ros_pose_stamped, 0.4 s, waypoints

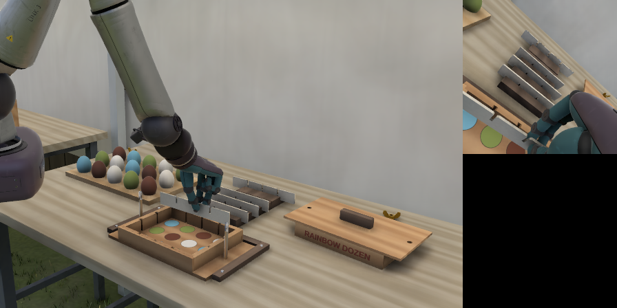R 473 -51 86, 5 -2 -100, 86 51 3, 0, tips 15 39 124, 24 52 125, 7 52 125, -10 42 56, -22 41 51. Base. Camera 153 -1003 515, 37 88 -29, 93 -37 3
pose: {position: {x: 0.4726, y: -0.0511, z: 0.0860}, orientation: {x: 0.493, y: 0.870, z: 0.006, w: 0.026}}
gripper: {position: 0.0000}
thumb: {thumb_x: 0.0153, thumb_y: 0.0392, thumb_z: 0.1243}
index: {index_x: 0.0237, index_y: 0.0523, index_z: 0.1255}
middle: {middle_x: 0.0070, middle_y: 0.0525, middle_z: 0.1254}
ring: {ring_x: -0.0105, ring_y: 0.0425, ring_z: 0.0559}
little: {little_x: -0.0219, little_y: 0.0415, little_z: 0.0510}
base: {forward: 0.0000, left: 0.0000, turn_left: 0.000}

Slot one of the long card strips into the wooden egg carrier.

pose: {position: {x: 0.4595, y: -0.0594, z: 0.0784}, orientation: {x: 0.493, y: 0.870, z: 0.005, w: 0.026}}
thumb: {thumb_x: 0.0163, thumb_y: 0.0525, thumb_z: 0.1194}
index: {index_x: 0.0218, index_y: 0.0446, index_z: 0.1225}
middle: {middle_x: 0.0056, middle_y: 0.0465, middle_z: 0.1222}
ring: {ring_x: -0.0107, ring_y: 0.0427, ring_z: 0.0555}
little: {little_x: -0.0212, little_y: 0.0406, little_z: 0.0516}
